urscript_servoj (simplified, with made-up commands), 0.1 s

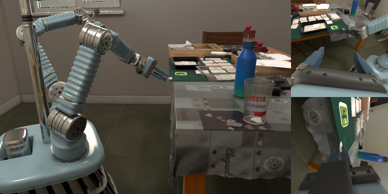R joints -38 26 5 106 -85 69 19, 563 -41 10, 78 -38 -50, 46 -21 86, 16. L joints -6 -28 -15 103 24 72 107, 355 280 183, 57 -63 -53, -78 -62 -11, 94. Torso joints 252. Camera 36 -1157 345, 33 88 -34, 93 -36 -2
right: servoj([-0.6672, 0.4620, 0.0900, 1.8458, -1.4796, 1.1985, 0.3337])
right: rq_move(212)
left: servoj([-0.0980, -0.4876, -0.2537, 1.7992, 0.4265, 1.2491, 1.8745])
left: rq_move(0)
set_torso([0.252])

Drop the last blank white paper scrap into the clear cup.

right: servoj([-0.7096, 0.4933, 0.0438, 1.9308, -1.6743, 1.2552, 0.5186])
